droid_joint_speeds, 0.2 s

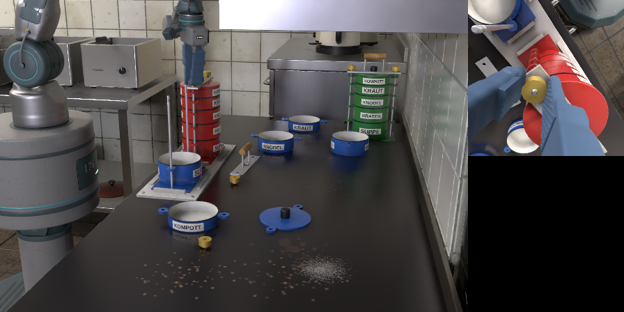R joints 2 12 114 4 57 -37, 470 -1 237, -4 6 -100, -54 84 7, 23. Torso joints 19. Base. Camera 770 -1426 505, -12 94 -32, 99 13 0

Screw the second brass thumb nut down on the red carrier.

[-0.02, -0.01, 0.01, -0.06, 0.02, -0.42, 0.58, 0.000, 0.000, 0.000, 0.00]
